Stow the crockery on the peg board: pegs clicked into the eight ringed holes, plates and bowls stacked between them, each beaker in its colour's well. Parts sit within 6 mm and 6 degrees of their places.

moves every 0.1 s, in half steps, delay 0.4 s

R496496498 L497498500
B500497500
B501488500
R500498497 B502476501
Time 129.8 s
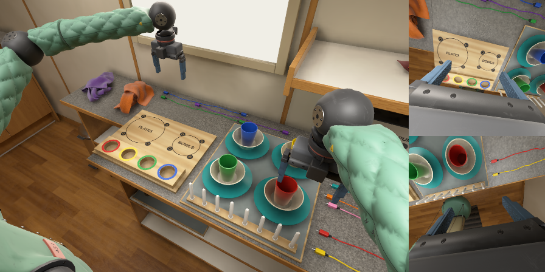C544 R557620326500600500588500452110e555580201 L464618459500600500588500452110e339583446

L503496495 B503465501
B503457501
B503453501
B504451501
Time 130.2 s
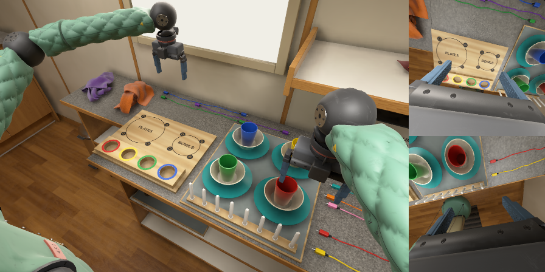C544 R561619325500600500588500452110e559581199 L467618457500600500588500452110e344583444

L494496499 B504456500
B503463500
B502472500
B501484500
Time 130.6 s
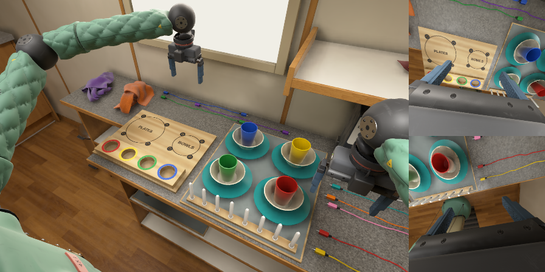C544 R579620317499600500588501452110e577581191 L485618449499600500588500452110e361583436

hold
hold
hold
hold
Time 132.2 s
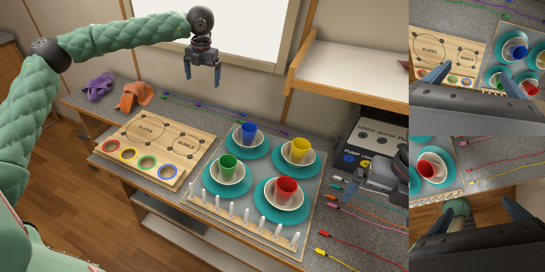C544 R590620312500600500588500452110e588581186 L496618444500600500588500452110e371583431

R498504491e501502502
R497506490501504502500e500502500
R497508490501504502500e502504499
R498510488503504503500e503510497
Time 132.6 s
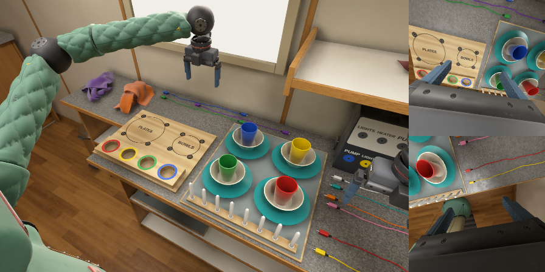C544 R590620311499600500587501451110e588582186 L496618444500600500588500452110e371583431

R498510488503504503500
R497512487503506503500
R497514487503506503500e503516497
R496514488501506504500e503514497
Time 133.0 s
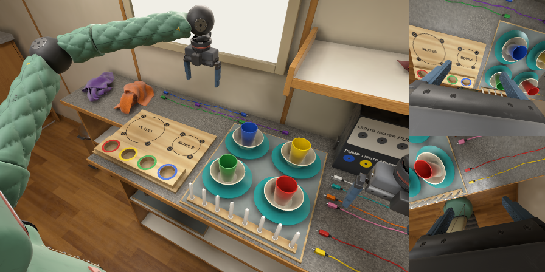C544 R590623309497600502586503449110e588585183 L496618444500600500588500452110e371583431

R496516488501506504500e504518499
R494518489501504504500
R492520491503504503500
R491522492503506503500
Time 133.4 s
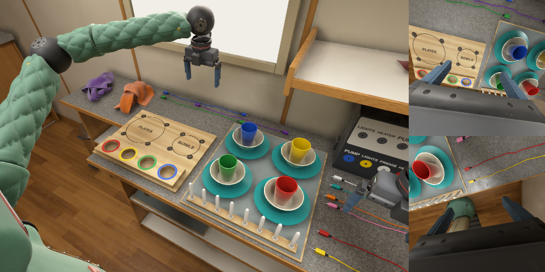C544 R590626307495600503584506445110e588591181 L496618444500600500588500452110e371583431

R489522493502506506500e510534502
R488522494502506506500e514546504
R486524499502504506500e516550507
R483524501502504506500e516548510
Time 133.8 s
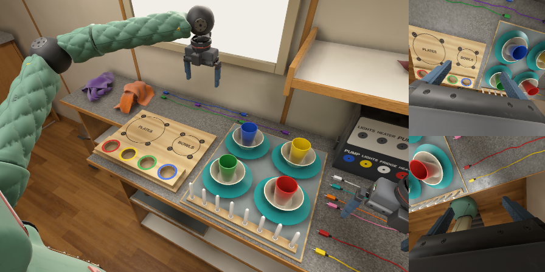C544 R589631306492600505581510442110e589597179 L496618444500600500588500452110e371583431

R481524502501504504500e520556518
R478524505501502504500e522564521
R476524509502502506500e522566521
R474524513502502506500e523568522
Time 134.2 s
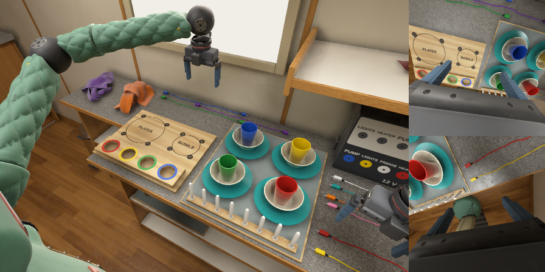C544 R587636306487599507579514440110e590604178 L496618444500600500588500452110e371583431

R473522514502502506500e525570531
R468522518501500504500
R466520522501500504500
R465520523501498504500
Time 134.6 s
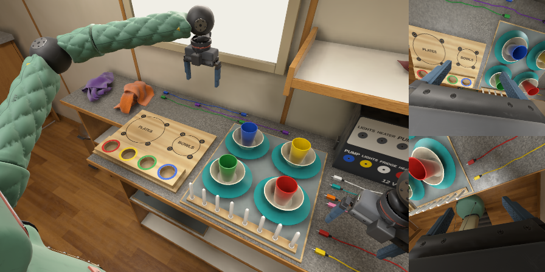C544 R582643309483598509577518438110e592612180 L496618444500600500588500452110e371583431

R465516523
R463514525501498502500e521548545 Le514506501
R460512527501498502500e522542546
R456512531500498503500e523538554 Le514504501
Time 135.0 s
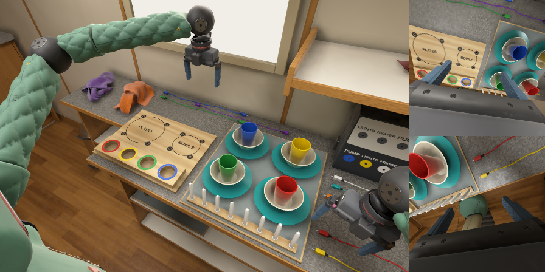C544 R576647313480598509576521439110e596622185 L496618444500600500588500452110e371583431

R454512532500496503500e524534555
R457508527500496500500e520524553
R457504527500496500500e519522555
R455502527500496500500e518520557
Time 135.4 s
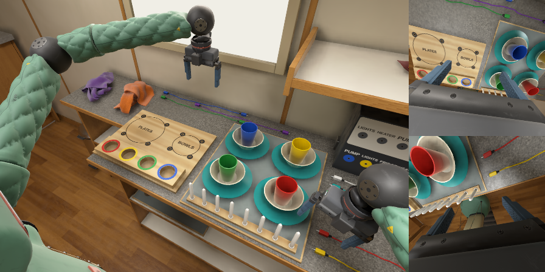C544 R569650318479597509577522440110e600629193 L496618444500600500588500452110e371583431

R455502527499496498500e518512557
R456502525497494497500e518508560
R458498524499494496500e515506560
R459498523500496497500e513504554
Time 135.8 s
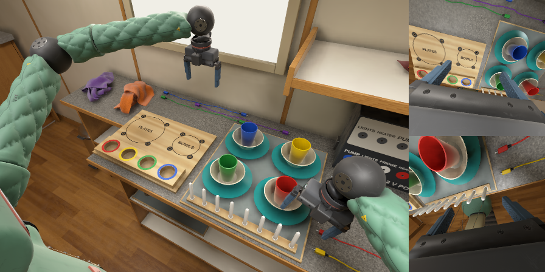C544 R561652324478597508578522442110e603633203 L496618444500600500588500452110e371583431

R458498521499496496500e513498557
R460498520499496496500e511494555
R461494519499494496500e510490554
R461496516498496494500e510490551
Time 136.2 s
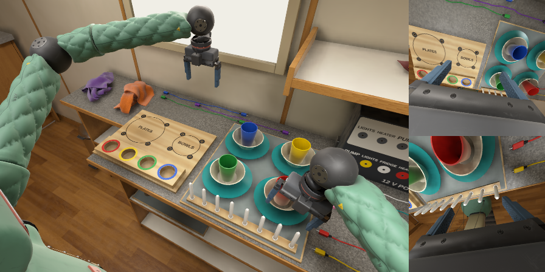C544 R551653330481598506581520445110e606633213 L496619444500600500588500452110e371582431

R463494515498496494500e509488552
R467494514498496494500e508486548
R470494511499496493500e505482545
R470494511499496493500e506482542 Le511504501
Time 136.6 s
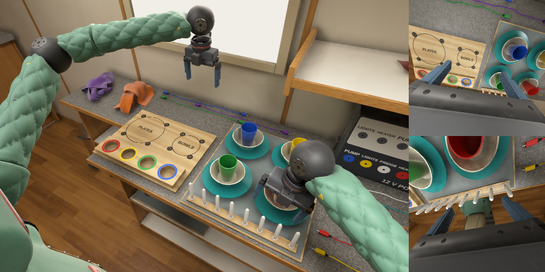C544 R543653334485599504584515447110e608631223 L496618444500600500588500452110e371583431

R471494508499498493500e503480539
R474496506498498494500e503484536
R477494506498498494500e502484537
R479494506498498494500e502484534
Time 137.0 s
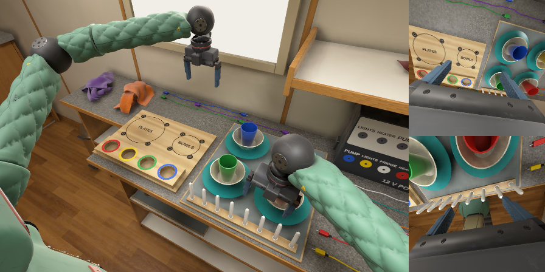C544 R538652337489599503586511449110e609626231 L496618444500600500588500452110e371582431

R481496505499498493500e501482530
R483494504501498494500e500482523
R484494503501498494500e499484524
R486494501499498496500e499488524
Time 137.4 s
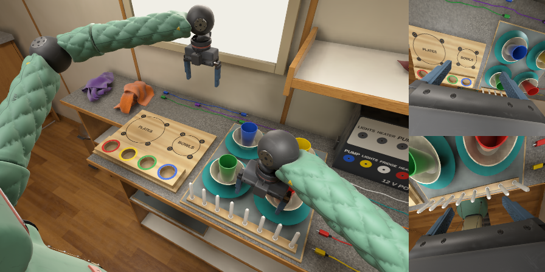C544 R533652338494600501587506451110e610622238 L496618444500600500588500452110e371582431

R487496500499498496500e499490521
R490496500499500496500e500492518
R491496502e500494516
R493496501500500497500e499494514
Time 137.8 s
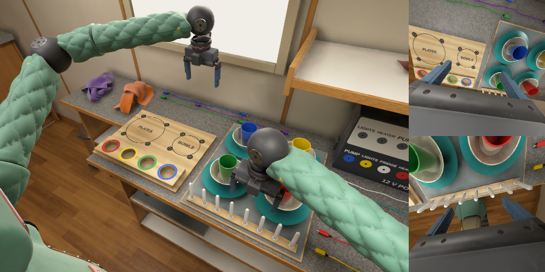C544 R531651339497600501588503452110e610618242 L496618444500600500588500452110e371582431

R494496499
R494496499
hold
hold
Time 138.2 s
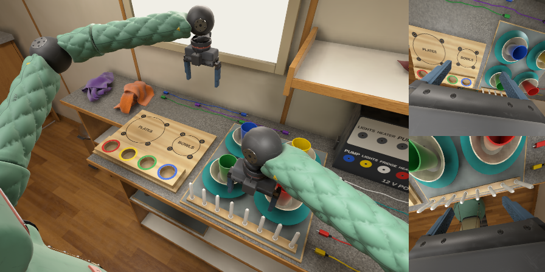C544 R530651339499600500588501452110e609616244 L496618444500600500588500452110e371583431

hold
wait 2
R495496497
R495494497
hold
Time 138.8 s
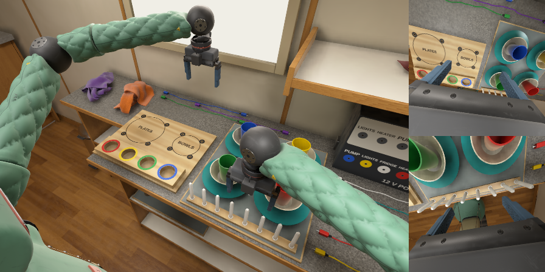C544 R529651339500600500588500452110e609615244 L496618444500600500588500452110e371582431

hold
hold
R497504500499500498460 L497486493
R497512500499500498460 L495476481
R497524500500500500460 L491480451
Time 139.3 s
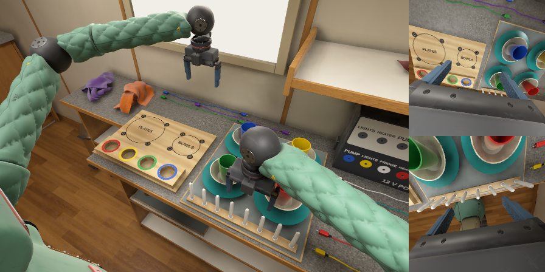C544 R529651339500600500588500452110e609615244 L496618444500600500588500452110e371582431

R497534500500500500460 L485496422500500500460
R497530500500500500460 L485514402500500500460
R497520500 L483528393500500500460e494506502
R497512500 L483538393500500500460e500506503
R497510500 L483542390500500500464e503508503
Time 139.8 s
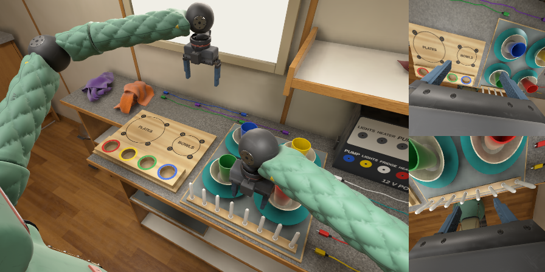C544 R529655339500600500588500452069e610617244 L495616437500600500588500452110e370581430

R496508498 L484546392e508512504
R496506498 L485548396e514514504
L485548396e518514506
L485550396e521514506
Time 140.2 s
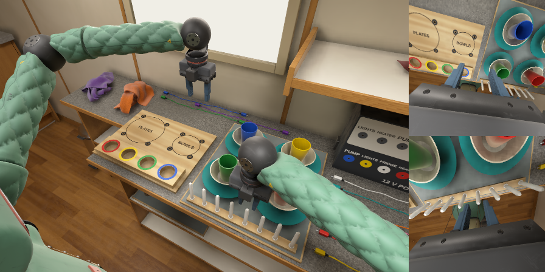C544 R529660339500600500588500452030e610619244 L492623413500600501588501452030e367581430

L484554397e528516506
R497498500 L485556399e532516505
L484558405e538520505
L484566405e543524506
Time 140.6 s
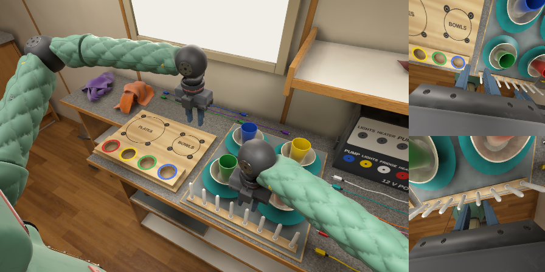C544 R529661339500600500588500452030e610619244 L490633394500600501588501452030e370582430

L487568420e539524507
L489570436e539530507
L492554465499500498500e528532506
L496534488e511526507
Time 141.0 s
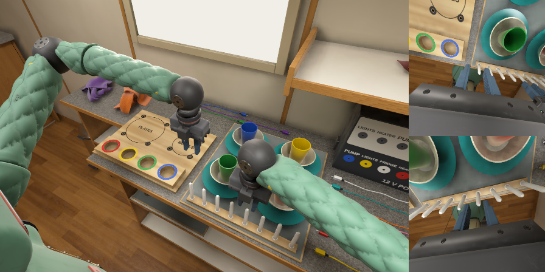C544 R529661339500600500588500452030e610620244 L487645374500600501588501452030e377584431

L497520500e504516505
L497514500e505514503
L499506498e505514503
L499500498
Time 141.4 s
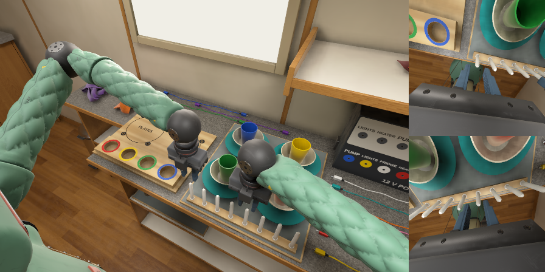C544 R529661339500600500588500452030e610620245 L486659363500600500588500452030e382588432

hold
hold
hold
hold
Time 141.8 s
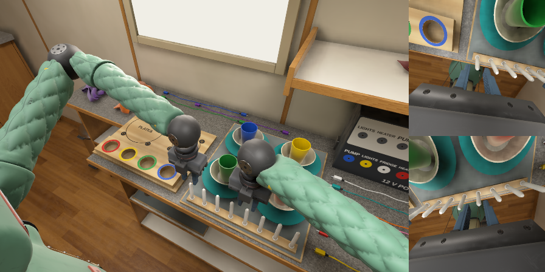C544 R529661339500600500588500452030e610620245 L486661363500600500588500452030e382589432

L496496498
hold
L496496498
hold
L497496500
R499500498 L497500500
R498512494 L499512496
R500528490500498500492 L499530493500500500492
R501554492e501522489 L501558494
R499572496e501524494 L497576497
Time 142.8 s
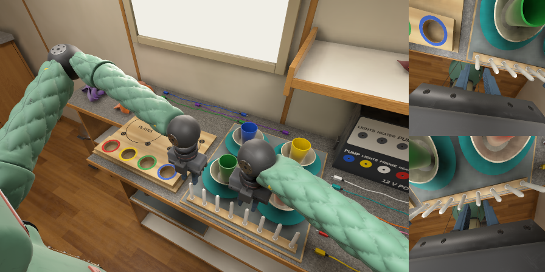C544 R529661339500600500588500452030e610620244 L485661363500600500588500452030e382589432

R497568500 L496570498
R497548500 L497546500
R497520500 L497518500
hold
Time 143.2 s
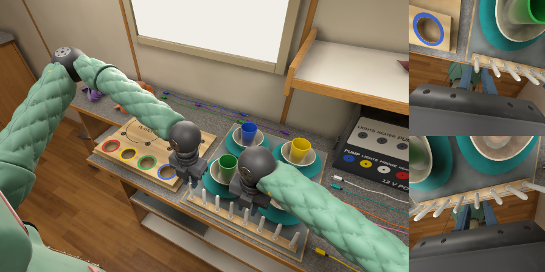C544 R529672338500600500588500453022e610623242 L486672362500600500588500452022e385595434

hold
R497496500502500499478 L497498500500500500478
hold
hold
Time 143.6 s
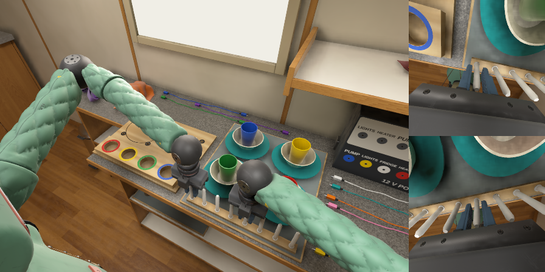C544 R529679338500600500588500453022e610626242 L485678362500600500588500452022e386599434

hold
R496494498 L499494498
R496482498 L499480498
R497464500 L497466503e493484498
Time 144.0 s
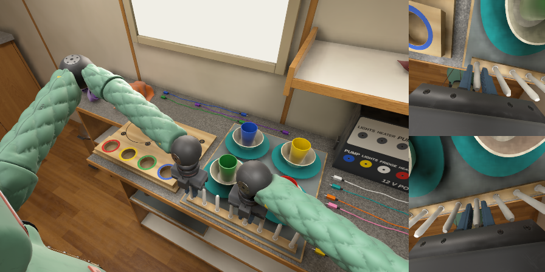C544 R529679338500600500588500453011e610626242 L485679362500600500588500452011e386599434

R494434508 L487452519e473480499
R487412519 L475444539e449480500
R476408540 L459450564e423492503
R464418560 L450460584e403500504
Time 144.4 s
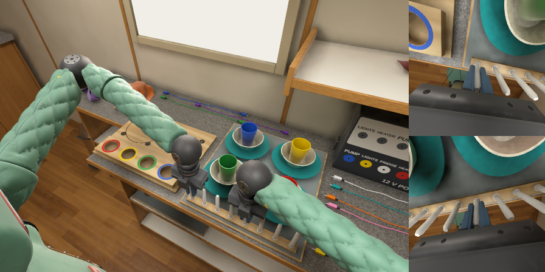C544 R529677338500600500588500453011e610625242 L486676362500600500588500452011e385597434

R456440577 L445474594e402512503
R451456586 L444480597e402514500
R449472590 L445486597e405516497
R448482591 L445488597e410518494
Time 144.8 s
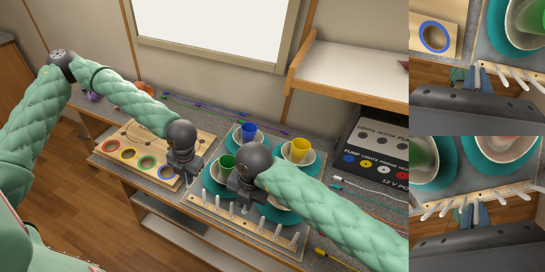C544 R525658346500600500588500453011e609617254 L478666374500600500588500452011e369594434

R446490593 L443492595e416522491
R445496597 L443494598e417524490
R446502595 L443496598e424526489
R448506594 L443496598e430522487
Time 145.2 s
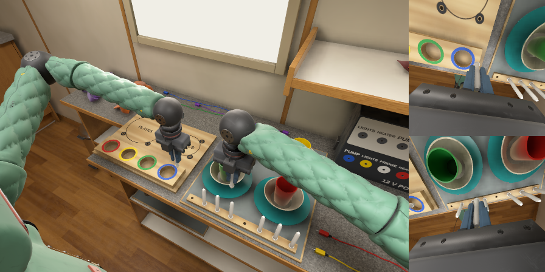C544 R515652364500600500588500453011e605612278 L467663395500600500588500452011e348596433

R446508595 L443496598e437522486
R448508594 L445496594e447518486
R449508593 L445496594e453520487
R451508592 L446496595e456518487
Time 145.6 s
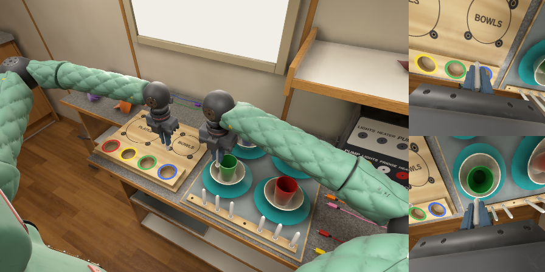C544 R504653385500600500588499453011e597611301 L455663416500600500588500452011e330600430

R451508592 L446496595e466518489
R449512593 L447496597e470518491
R449514593 L448498594e475514492
R450516594 L446500595
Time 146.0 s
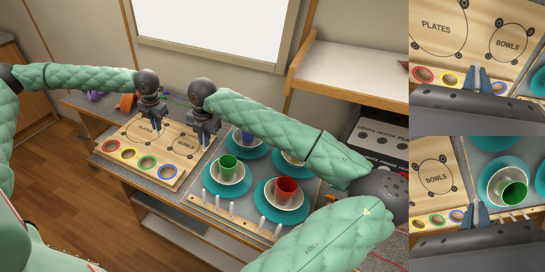C544 R494654402500600500588499453011e586611320 L445662433500600499588500452011e318604426

R451520592 L446504595
R453524588 L448508594
R454532586 L449514593
R459540580 L450520587e498512501
